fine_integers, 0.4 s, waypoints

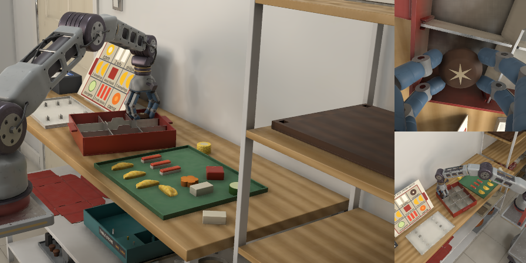R 943 400 55, -1 0 -100, -100 -2 1, 39, tips 18 -27 146, 18 28 146, -18 27 146, -18 -27 146. Base. Camera -50 -1326 657, 55 77 -31, 82 -57 4
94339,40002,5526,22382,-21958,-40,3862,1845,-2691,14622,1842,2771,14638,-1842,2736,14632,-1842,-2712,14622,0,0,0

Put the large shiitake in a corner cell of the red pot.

94314,39992,5521,22390,-21970,-36,4054,1845,-2791,14622,1842,2871,14647,-1842,2835,14635,-1842,-2815,14624,1,24,0
